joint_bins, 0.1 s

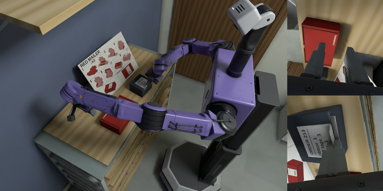R joints 56 41 112 121 2 125 133, 466 -133 973, 33 -11 -94, -89 30 -35, 0. L joints 113 23 46 41 -3 -104 -62, 656 268 1114, -5 -25 -97, 98 -19 0, 36. Torso joints 824. Base. Camera 253 736 1927, 17 -61 -77, -96 -30 2

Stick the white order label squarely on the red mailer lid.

128 128 128 128 128 128 128 0 128 128 128 127 128 128 128 97 128 128 128 128
